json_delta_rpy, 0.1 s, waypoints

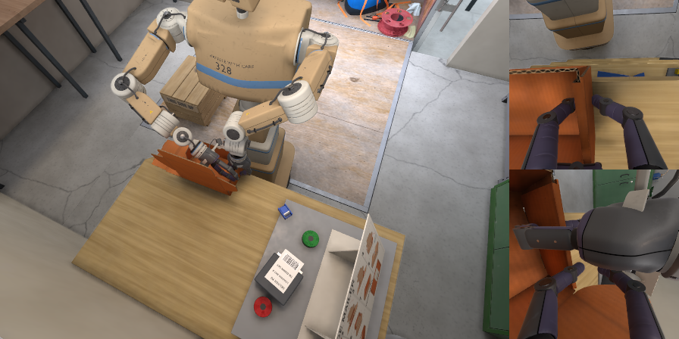R 453 78 969, 21 82 -53, 12 52 85, 20, tips 0 -23 148, 0 13 147. L 394 78 890, -1 -4 -100, 11 99 -4, 5, tips 0 3 143, 0 -19 145. Base. Camera 795 301 1833, -41 -16 -90, -29 96 -4

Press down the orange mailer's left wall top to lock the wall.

{"right": {"position": {"x": -6.0, "y": -29.8, "z": 10.9}, "rotation": {"roll": -0.1, "pitch": 0.1, "yaw": -0.1}, "grip": 0.29, "thumb": {"thumb_x": 0.0, "thumb_y": -17.0, "thumb_z": 1.8}, "index": {"index_x": 0.0, "index_y": 0.2, "index_z": -0.3}}, "left": {"position": {"x": 0.0, "y": 0.5, "z": -2.0}, "rotation": {"roll": -0.2, "pitch": 0.1, "yaw": 0.0}, "grip": 0.00, "thumb": {"thumb_x": 0.0, "thumb_y": -2.8, "thumb_z": -1.2}, "index": {"index_x": 0.0, "index_y": 7.0, "index_z": -1.5}}, "base": {"forward": -0.2, "left": -0.4, "turn_left": 0.0}}
